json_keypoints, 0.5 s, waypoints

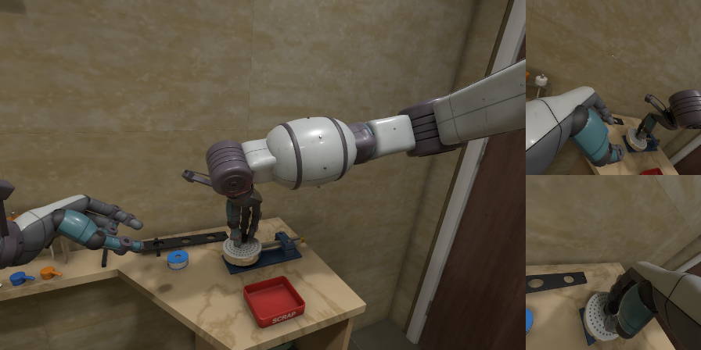R 621 -170 87, 0 -1 -100, 52 -85 1, 33, tips 21 31 153, 33 84 155, 9 84 155. L 577 93 194, -14 -86 -49, -98 18 -4, 29, tips 21 -24 153, 22 -92 154, 8 -54 93. Base. Camera 98 157 476, 76 -56 -33, -57 -82 6
{"right": {"points": [620.5, -169.7, 206.8, 607.4, -147.9, 86.7, 634.7, -192.8, 87.0], "thumb": [21.3, 31.4, 152.8], "index": [33.3, 84.4, 154.9], "middle": [9.4, 84.5, 154.6]}, "left": {"points": [593.7, 195.6, 253.2, 553.3, 97.0, 192.9, 601.4, 88.1, 194.9], "thumb": [20.9, -23.9, 153.2], "index": [21.7, -92.4, 154.4], "middle": [8.2, -54.0, 92.8]}, "base": [0.0, 0.0, 0.000]}

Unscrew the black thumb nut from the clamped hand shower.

{"right": {"points": [620.0, -170.2, 208.1, 613.3, -159.9, 88.0, 627.8, -181.8, 88.2], "thumb": [21.3, 39.8, 153.8], "index": [33.3, 76.4, 155.0], "middle": [9.4, 76.6, 154.7]}, "left": {"points": [593.6, 195.8, 253.2, 553.1, 97.2, 192.9, 601.3, 88.3, 194.9], "thumb": [20.7, -23.4, 153.1], "index": [21.8, -91.7, 154.9], "middle": [8.1, -53.9, 92.9]}, "base": [-0.1, 0.1, 0.000]}
